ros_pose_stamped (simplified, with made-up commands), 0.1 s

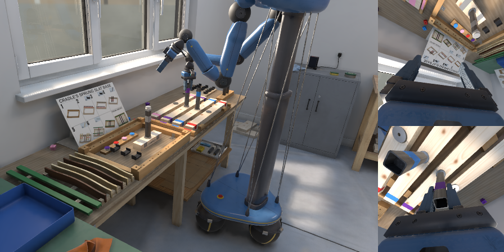R 517 93 175, 0 0 -100, 33 94 0, 30. L 386 475 401, 44 38 -82, -65 76 0, 94. Base. Camera -824 1576 790, 60 -68 -41, -73 -68 7
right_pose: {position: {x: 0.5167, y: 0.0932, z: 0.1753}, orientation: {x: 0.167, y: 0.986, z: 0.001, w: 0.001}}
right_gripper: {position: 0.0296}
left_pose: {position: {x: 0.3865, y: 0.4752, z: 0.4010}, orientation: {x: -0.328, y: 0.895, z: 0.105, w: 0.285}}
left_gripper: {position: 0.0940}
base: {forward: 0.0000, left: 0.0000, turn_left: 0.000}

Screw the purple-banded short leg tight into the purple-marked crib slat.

right_pose: {position: {x: 0.5159, y: 0.0932, z: 0.1750}, orientation: {x: 0.401, y: 0.916, z: 0.001, w: 0.001}}
right_gripper: {position: 0.0000}
left_pose: {position: {x: 0.3862, y: 0.4752, z: 0.4011}, orientation: {x: -0.328, y: 0.895, z: 0.105, w: 0.285}}
base: {forward: 0.0000, left: -0.0002, turn_left: 0.000}
